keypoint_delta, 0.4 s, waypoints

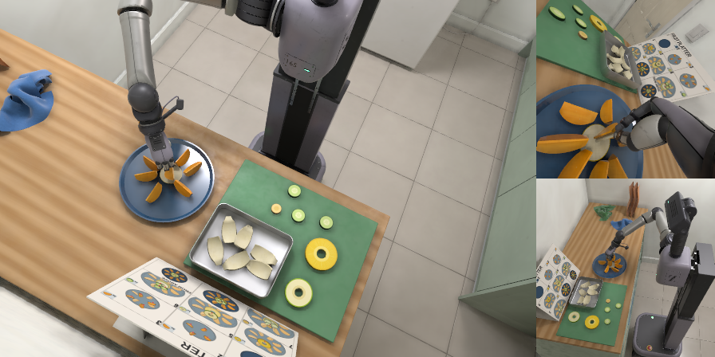R -184 927 465, 0 100 -1, 35 -1 -94, 0, tips 11 33 103, 15 42 104, 5 37 57, -8 34 51. Base. Camera 1016, 9 90 42, 100 -10 0

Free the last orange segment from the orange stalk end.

R501507502500500503500501503t501503499i501499500m500500500r500500500 B500500500
